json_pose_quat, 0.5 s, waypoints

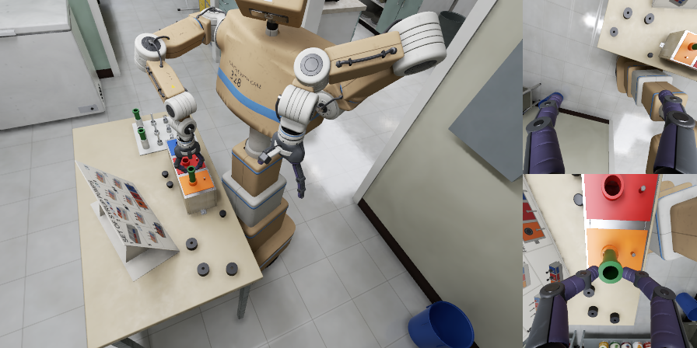R 334 -51 228, -2 0 -100, -94 35 1, 26, tips 0 -21 145, 0 22 146. L 287 333 517, 0 0 -100, 0 -100 0, 126, tips 0 75 146, 0 -74 147. Base. Camera 688 586 1093, -49 -39 -78, -71 70 10
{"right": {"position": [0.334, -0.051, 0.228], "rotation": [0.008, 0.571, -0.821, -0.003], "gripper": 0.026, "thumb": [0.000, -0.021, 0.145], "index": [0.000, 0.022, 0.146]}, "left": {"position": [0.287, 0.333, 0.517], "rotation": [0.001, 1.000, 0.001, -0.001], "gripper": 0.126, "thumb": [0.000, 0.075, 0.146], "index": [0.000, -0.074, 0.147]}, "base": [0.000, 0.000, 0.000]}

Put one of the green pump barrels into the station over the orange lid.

{"right": {"position": [0.334, -0.051, 0.197], "gripper": 0.011, "thumb": [0.000, 0.003, 0.135], "index": [0.000, -0.014, 0.128]}}
